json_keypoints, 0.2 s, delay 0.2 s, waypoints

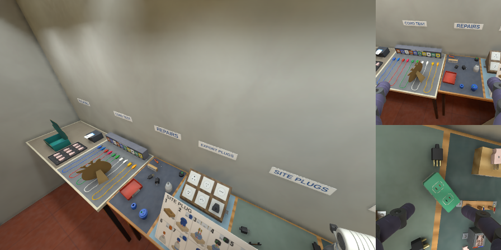R 148 -549 128, -3 -32 -95, -50 -82 29, 62, tips 0 -40 146, 0 39 147. L 263 535 554, 80 -33 -50, -38 -92 0, 126, tips 0 75 146, 0 -74 147. Base. Camera 100 -8 805, 84 -9 -54, -11 -99 0
{"right": {"points": [151.9, -510.7, 242.0, 168.5, -514.9, 116.3, 127.3, -582.1, 140.1], "thumb": [0.0, -39.8, 145.8], "index": [0.0, 39.1, 146.7]}, "left": {"points": [166.7, 574.5, 614.1, 234.9, 467.3, 554.1, 291.0, 602.2, 554.8], "thumb": [0.0, 74.6, 146.0], "index": [0.0, -74.1, 146.5]}, "base": [0.0, 0.0, 0.000]}

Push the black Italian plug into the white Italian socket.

{"right": {"points": [158.8, -548.9, 233.9, 156.6, -540.2, 107.2, 162.6, -619.9, 128.7], "thumb": [0.0, -39.9, 145.8], "index": [0.0, 38.9, 146.8]}, "left": {"points": [166.9, 573.9, 614.4, 235.1, 466.8, 554.2, 291.2, 601.7, 555.0]}, "base": [0.5, 0.4, 0.000]}
